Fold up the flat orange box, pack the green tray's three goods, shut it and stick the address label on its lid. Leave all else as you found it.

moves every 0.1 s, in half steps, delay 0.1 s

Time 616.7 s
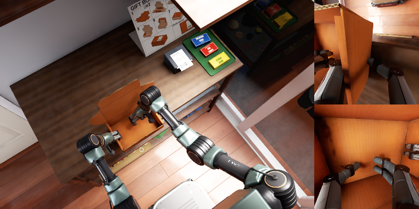C570 R475797340472594481422466447043t500464648i512524646m488524646e545753293 L447801315527594522423535447004t500509642i512488644m488488646e474762238

R513394506499502512500t500510498 L488502522
R522400510502504517500t500514497 L471504538
R531420517501506521500t500512498 L461504552
R541450526499506520500 L463504552
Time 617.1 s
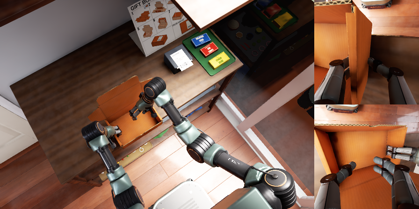C570 R478778341465592482424461449038t500469647i512524646m488524646e546753295 L445801320522596515421526445003t500509642i512488644m488489645e472756243

R545474531499504518500 L469504545
R537488523500502515500 L478504529
L489504509
R502498499499500502500
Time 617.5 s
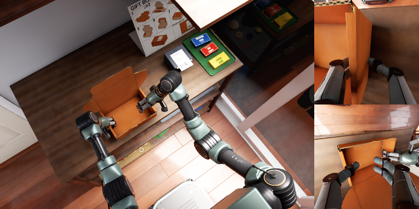C570 R486770347451586483428450451032t500474646i512524646m488524646e556758300 L438801331522596515421526445003t500509642i512488644m488489645e464739252

hold
hold
B501496500
B502486500
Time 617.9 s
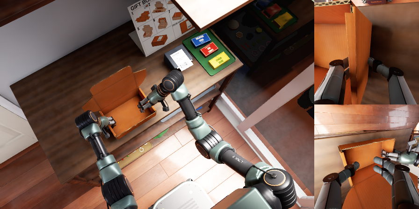C570 R486770347451586483429450451032t500474646i512524646m488524646e556758300 L438801331521596516421527445003t500509642i512488644m488489645e464739252

B504470500
B506456500
B507446500
R511502507 B508442500
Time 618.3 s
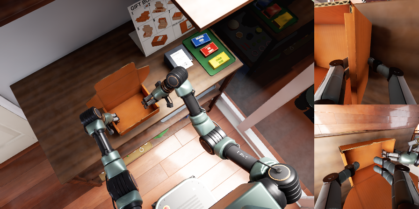C570 R493770353452586483428450451032t500474646i512524646m488524646e564758307 L444801337522596516421527445003t500509642i512489644m488489645e472739259

B508445499
B507451499
B505463500
B503478500
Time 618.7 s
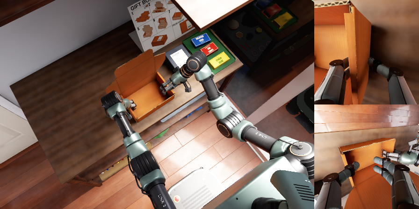C570 R514771373451585483429449451032t500474646i512524646m488524646e584758326 L465801356521597515421526445003t500509643i512488644m488489645e492739277

hold
hold
hold
hold
